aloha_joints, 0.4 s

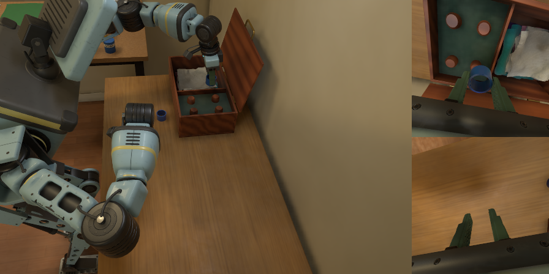R joints 135 49 -86 129 -76 95 -98, 391 -187 140, 0 0 -100, 1 100 0, 32. L joints 142 19 -102 60 104 -89 39, 667 156 187, 12 0 -99, 2 100 0, 40. Torso joints 310. Base. Camera 407 -810 959, 18 64 -74, 98 -19 7
[2.479, 0.330, -1.773, 1.051, 1.807, -1.548, 0.677, 0.36, 2.360, 0.855, -1.507, 2.255, -1.323, 1.657, -1.714, 0.29, 0.310, 0.000, 0.000, 0.000]

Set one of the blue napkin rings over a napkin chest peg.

[2.446, 0.241, -1.763, 0.885, 1.791, -1.548, 0.606, 0.33, 2.360, 0.854, -1.507, 2.255, -1.323, 1.657, -1.713, 0.29, 0.310, 0.000, 0.000, 0.000]
